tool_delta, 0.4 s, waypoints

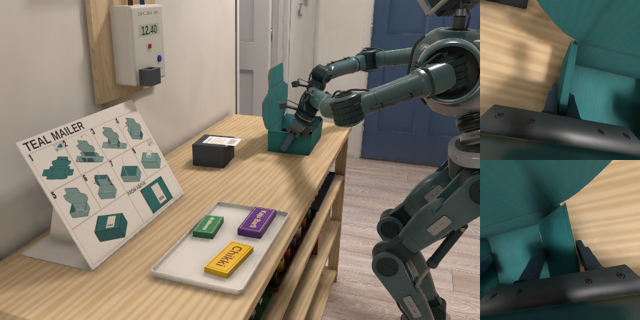R 235 503 1811, -35 94 3, 33 9 94, 60. L 160 533 1618, -45 88 15, 34 1 94, 10. Base. Camera 556, 0 34 94, 100 0 0

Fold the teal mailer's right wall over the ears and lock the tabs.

R498505512494505498460 L494499510500502501499 B500500500
